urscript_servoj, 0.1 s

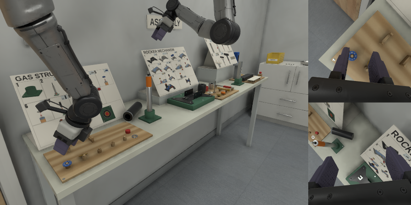R joints -19 -8 6 140 24 -99 129, 304 -165 1168, 37 44 -82, 76 -65 0, 94. L joints 5 58 -87 84 -32 -46 -38, 185 464 865, 48 25 -84, 46 -89 0, 40. Torso joints 680. Base. Camera -330 670 1168, 59 -73 -34, -79 -62 -3
servoj([-0.3366, -0.1421, 0.1029, 2.4391, 0.4180, -1.7361, 2.2557]) # right
rq_move(0) # right
servoj([0.0870, 1.0096, -1.5264, 1.4635, -0.5600, -0.8014, -0.6692]) # left
rq_move(148) # left
set_torso([0.680])
set_base([0.000, 0.000, 0.0000])

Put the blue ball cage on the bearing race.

servoj([0.0764, 0.9657, -1.5081, 1.3500, -0.5737, -0.7521, -0.6080]) # left
set_base([0.000, 0.000, 0.0003])
